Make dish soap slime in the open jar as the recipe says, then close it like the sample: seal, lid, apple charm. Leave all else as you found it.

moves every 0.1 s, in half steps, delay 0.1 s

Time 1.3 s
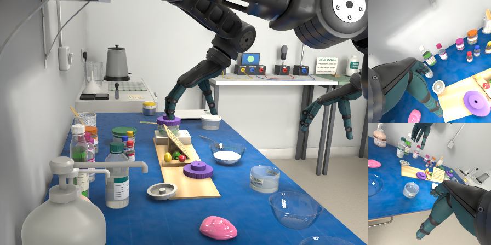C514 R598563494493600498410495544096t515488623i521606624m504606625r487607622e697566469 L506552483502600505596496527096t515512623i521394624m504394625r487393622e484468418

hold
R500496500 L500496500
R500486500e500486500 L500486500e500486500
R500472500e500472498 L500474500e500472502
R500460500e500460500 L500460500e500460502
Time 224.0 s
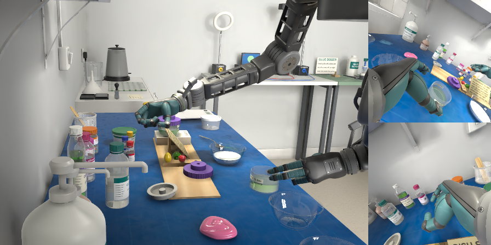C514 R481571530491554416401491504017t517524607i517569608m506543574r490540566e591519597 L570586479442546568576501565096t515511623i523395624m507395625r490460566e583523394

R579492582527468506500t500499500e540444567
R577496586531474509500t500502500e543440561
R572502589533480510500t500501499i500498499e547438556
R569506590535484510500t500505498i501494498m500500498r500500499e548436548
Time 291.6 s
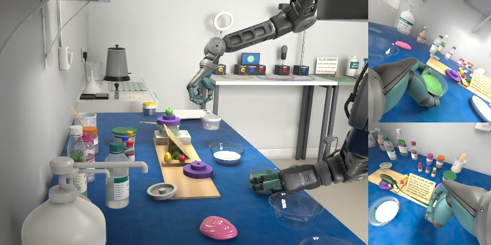C514 R520571585531593479407525473000t518540606i519550607m507545563r490543556e606484623 L560599490442546568576501565070t515494624i524409625m506409625r490457556e585528405

R513586569551458510500
R513586560543464508500
R510584545534472506500
R506570528519484505500
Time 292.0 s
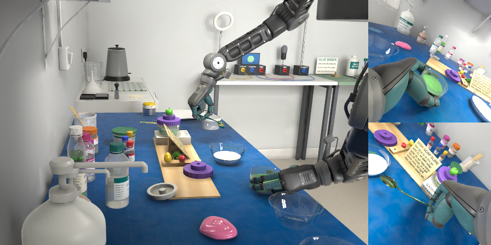C514 R522589600526595519416531457000t518540606i519550607m507545563r490543556e601486623 L560599490442546568576501565070t515494624i524409625m506409625r490457556e585528405

R504554511508494502500
R501536502
R500524500
R500512500
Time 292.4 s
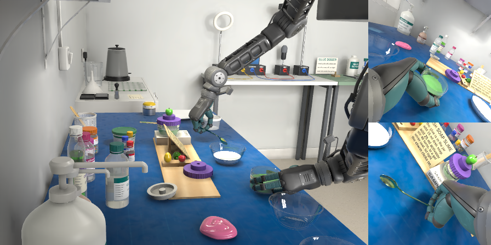C514 R523600603523594525417533454000t518540606i519550607m507545563r490543556e600492620 L560599490442546568576501565070t515494624i524409625m506409625r490457556e585528405

hold
hold
hold
hold
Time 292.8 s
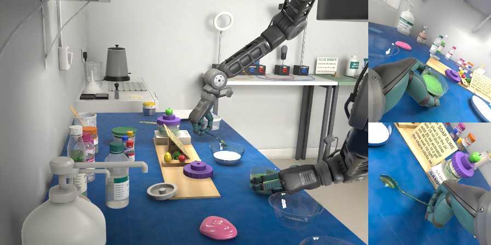C514 R523601603523594525417533455000t518540606i519550607m507545563r490543556e600493620 L560599490442546568576501565070t515494624i524409625m506409625r490457556e585528405

hold
hold
hold
hold
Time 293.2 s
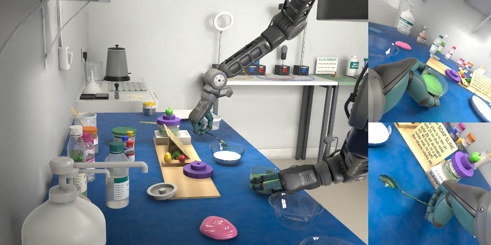C514 R523601603523594525417533455000t518540606i519550607m507545563r490543556e600493620 L560599490442546568576501565070t515494624i524409625m506409625r490457556e585528405

R500504500
R500506500
R500508500
R500506502502500500500
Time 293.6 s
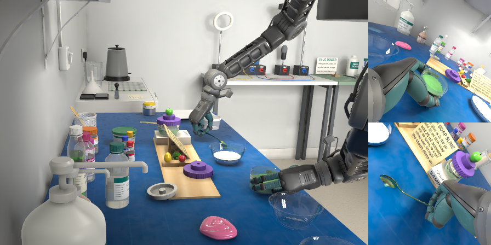C514 R523601603524594525417533455000t518540606i519550607m507545563r490543556e600493619 L560599490442546568576501565070t515494624i524409625m506409625r490457556e585528405

R500506502
R500506500
R500508500
R500508500
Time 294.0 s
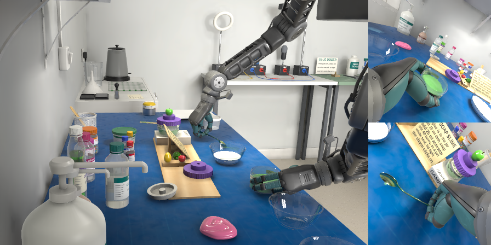C514 R523603603523594526417533455000t518540606i519550607m507545563r490543556e600495619 L560599490442546568576501565070t515494624i524409625m506409625r490457556e585528405

R500508500
R500506500
R500506500
R500506500
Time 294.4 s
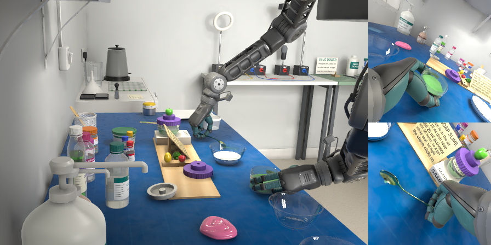C514 R523604603523594526417533455000t518540606i519550607m507545563r490543556e600496618 L560599490442546568576501565070t515494624i524409625m506409625r490457556e585528405

R500500500
hold
hold
hold
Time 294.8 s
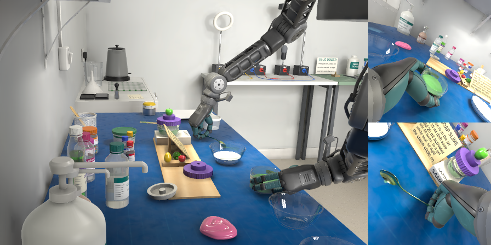C514 R523604603523594526417533455000t518539606i519550607m507545563r490543556e600496618 L560599490442546568576501565070t515494624i524409625m506409625r490457556e585528405

hold
hold
hold
hold
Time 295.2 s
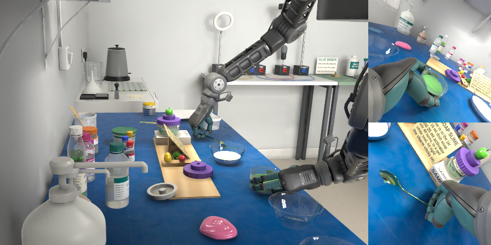C514 R523604603523594526417533455000t518539606i519550607m507545563r490543556e600496618 L560599490442546568576501565070t515494624i524409625m506409625r490457556e585528405

hold
hold
Rt503513492i503489493
R500498500t501506497i501495497
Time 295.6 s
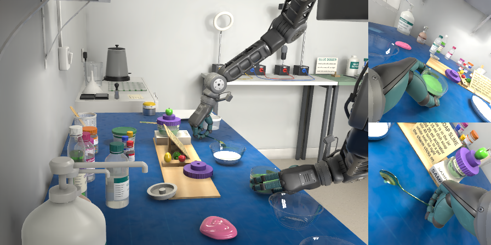C514 R523604603523594526417533455000t518539606i519550607m507545563r490543556e600496618 L560599490442546568576501565070t515494624i524409625m506409625r490457556e585528405

R500496500t500499500i500501500
R500494500t500497500i500502500
R500494500t500495500i499504500
R500494500t500489500i498513500m500498503r500498504
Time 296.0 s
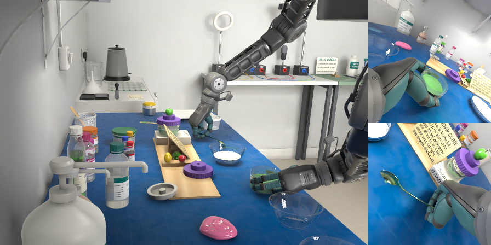C514 R523604603523594526417533455000t517537606i519552607m507545563r490543556e600495618 L560599490442546568576501565070t515494624i524409625m506409625r490457556e585528405

R500490500i498513500m500499504r500499505
R500486500t500496500i499508500m500498507r500499505
R500476500t500502500m500499507r500499505
R500466500i500499500m500500506r500499505
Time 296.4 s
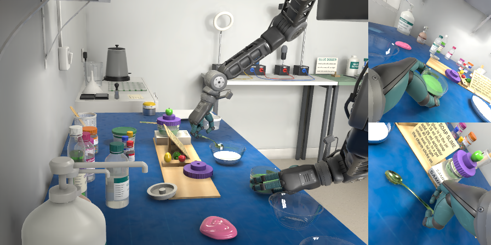C514 R523601603523594526417533455010t517528606i518564607m507543569r490542561e600492620 L560599490442546568576501565070t515494624i524409625m506409625r490457556e585528405

R500452500t500501500m500501504r500499504
R500446500
R500462500
hold
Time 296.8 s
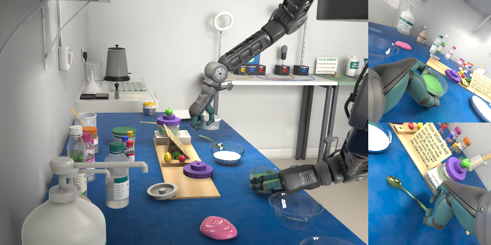C514 R523591603523594526417533455008t517530606i518564608m507544574r490540566e601485623 L560599490442545568576501565070t515494624i524409625m506409625r490457556e585528405

R500500498
hold
hold
hold
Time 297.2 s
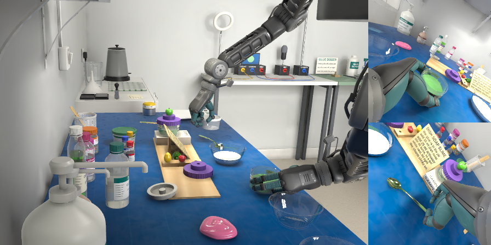C514 R523591603523594526417533455008t517530606i518564608m507544574r490540566e601485623 L560599490442546568576501565070t515494624i524409625m506409625r490457556e585528405

hold
hold
hold
hold
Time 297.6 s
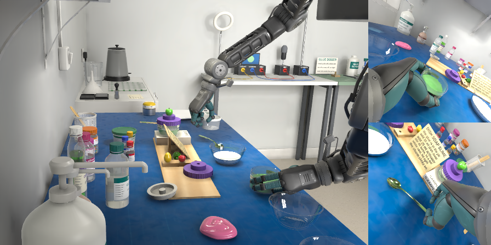C514 R523591603523594526417533455008t517530606i518564608m507544574r490540566e601485623 L560599490442546568576501565070t515494624i524409625m506409625r490457556e585528405

hold
hold
hold
hold
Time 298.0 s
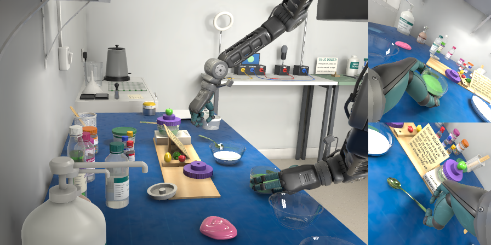C514 R523591603523594526417533455008t517530606i518564608m507544574r490540566e601485623 L560599490442546568576501565070t515494624i524409625m506409625r490457556e585528405

hold
hold
hold
hold
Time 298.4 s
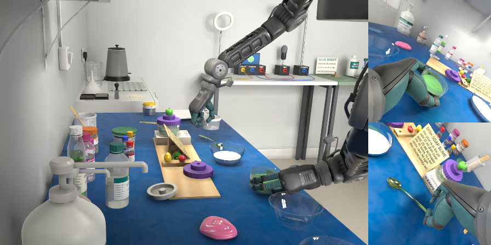C514 R523591603523594526417533455008t517530606i518564608m507544574r490540566e601485623 L560599490442546568576501565070t515494624i524409625m506409625r490457556e585528405

hold
hold
hold
hold
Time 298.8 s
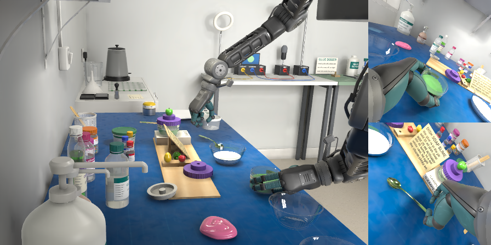C514 R523591603523594526417533455008t517530606i518564608m507544574r490540566e601485623 L560599490442546568576501565070t515494624i524409625m506409625r490457556e585528405

hold
hold
hold
hold
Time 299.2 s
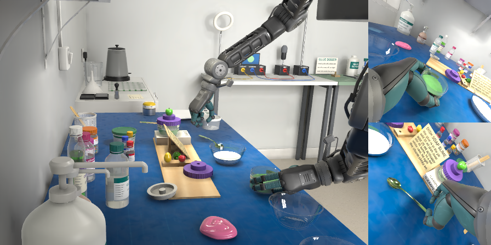C514 R523591603523594526417533455008t517530606i518564608m507544574r490540566e601485623 L560599490442546568576501565070t515494624i524409625m506409625r490457556e585528405

hold
Rt500500501i500500501
Rt501497505i499506508m499500507
Rt500483516i500519517m499504525
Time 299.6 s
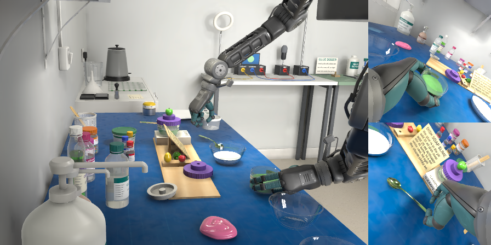C514 R523591603523594526417533455009t517530607i518564608m507544574r490540566e601485623 L560599490442546568576501565070t515494624i524409625m506409625r490457556e585528405

Rt499468517i502533516m498528545
Rt499464511i504531508m498551543
Rt499475502i506520499m498552524
Rt498488499i505509498m503535505
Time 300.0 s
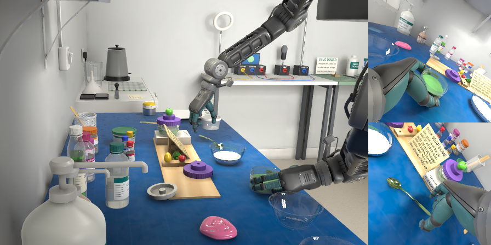C514 R523591603523594526417533455079t517496625i520600626m503580624r490540566e601485623 L560599490442546568576501565070t515494624i524409625m506409625r490457556e585528405

Rt498495499m503518499
hold
hold
R502494484498500501500t500508501i500492501m500490500
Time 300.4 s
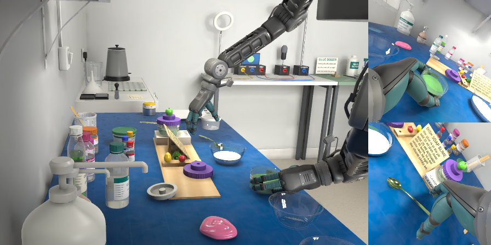C514 R523591603523594526417533455096t515488623i524606624m506606625r490540566e601485623 L560599490442546568576501565070t515494624i524409625m506409625r490457556e585528405

R504488464t500511501i500488501m500487500
R505482442497502503500t500515501i500487500m500487500
R505476425497502503500t500513500i500489500m500488500
R507470407495502505500t500513500i500488500m500488500
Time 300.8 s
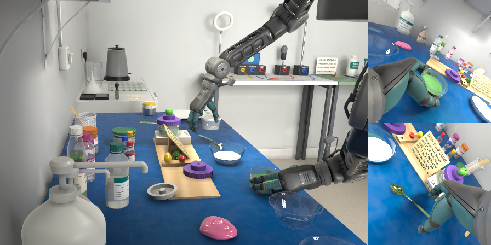C514 R523588594522595524416531455076t515501624i524592625m506592625r490540566e604487622 L560599490442546568576501565070t515494624i524409625m506409625r490457556e585528405

R508468395495502505500t500513500i500487500m500488500
R505468388493502504500t500513500i500488500m500488500
R502470387492502506500t500511500i500488500m500488500
R495472388494504507500t500509500i500488500m500488500
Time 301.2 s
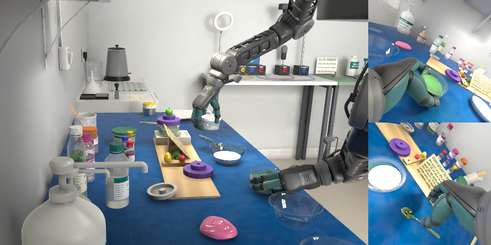C514 R524581572519596520415526455045t515517624i524577625m506577625r490540566e607495617 L560599490442546568576501565070t515494624i524409625m506409625r490457556e585528405

R493476388494504507500t500509500i500493500m500490500
R487478386492502506500t500508500i500495500m500495500
R484482385493502504500t500503500i500497500m500497500
R479486386495502505500i500499500m500499500
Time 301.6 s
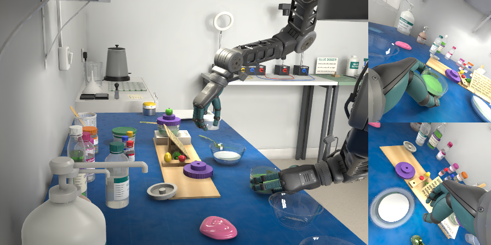C514 R523577551515598516413521456025t515526624i524567625m506566625r490540566e606506609 L560599490442546568576501565070t515494624i524409625m506409625r490457556e585528405

R475488387494502507500t500507498i500496499m500495499r500500499
R471492388492504506500t500501500i500499500m500499500r500499500
R466496389492504506500t500507498i500496499m500497499r500500499
R462500390492502506500t500498501i500501501m500502501r500500501
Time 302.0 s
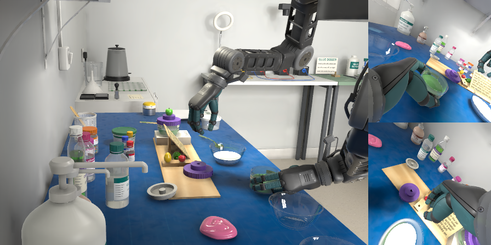C514 R516574524511599511411514458018t515530624i524564625m506563625r490540566e599523589 L560599490442546568576501565070t515494624i524409625m506409625r490457556e585528405

R457502393494502507500
R452504396494502507500
R450508396494504507500m500501500
R445512399492504506500
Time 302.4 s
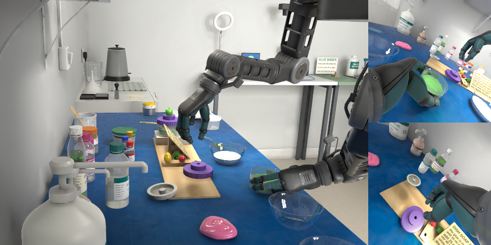C514 R507574502506600506409509459020t515529624i524565626m506564626r490540566e589531571 L560599490442546568576501565070t515494624i524409625m506409625r490457556e585528405

R443516402492502506500
R439520408494502507500e427500442
R442524415494502507500e409488467
R451532435495502505500e416482482
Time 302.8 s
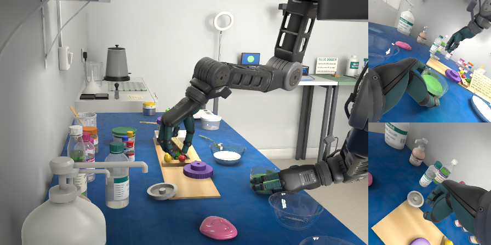C514 R495578481502600502408503460021t515529625i524565626m506565625r490540566e574532557 L560599490442546568576501565070t515494624i524409625m506409625r490457556e585528405

R467544455495502503500e445486481
R485550478e477494484
R496544493
R500526500
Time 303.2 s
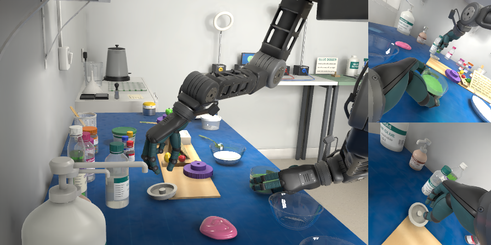C514 R488587472501600500408501461021t515529625i524565626m506565625r490540566e567530554 L560599490442546568576501565070t515494624i524409625m506409625r490457556e585528405

R501510502
hold
hold
R500500500
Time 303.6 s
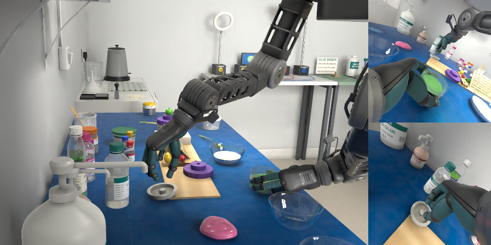C514 R489589473500600500408500461021t515529625i524565626m506565625r490540566e567530554 L560599490442546568576501565070t515494624i524409625m506409625r490457556e585528405

hold
hold
hold
hold
